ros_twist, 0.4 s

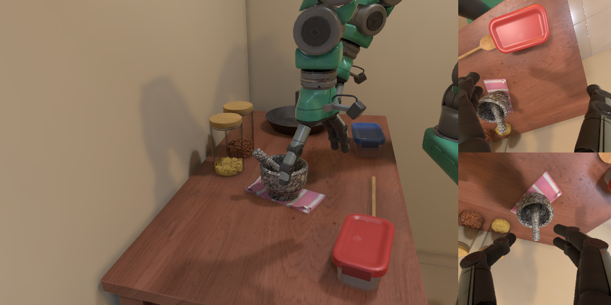R 503 -86 236, 44 12 -89, -27 96 0, 59, tips 0 -39 145, 12 37 147, -12 38 147. L 532 196 222, 0 0 -100, 64 77 0, 126, tips 0 89 137, 12 -88 138, -12 -88 138. Camera 607 798 520, 13 -90 -41, -99 -11 -6

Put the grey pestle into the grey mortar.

right_twist: {linear: {x: -0.003, y: -0.001, z: 0.002}, angular: {x: 0.00, y: 0.00, z: 0.00}}
right_gripper: {position: 0.059}
right_thumb: {thumb_x: 0.000, thumb_y: 0.000, thumb_z: 0.000}
right_index: {index_x: 0.000, index_y: 0.000, index_z: 0.000}
right_middle: {middle_x: 0.000, middle_y: 0.000, middle_z: 0.000}
left_twist: {linear: {x: 0.000, y: 0.000, z: 0.000}, angular: {x: 0.00, y: 0.00, z: 0.00}}
left_gripper: {position: 0.126}
left_thumb: {thumb_x: 0.000, thumb_y: 0.000, thumb_z: 0.000}
left_index: {index_x: 0.000, index_y: 0.000, index_z: 0.000}
left_middle: {middle_x: 0.000, middle_y: 0.000, middle_z: 0.000}
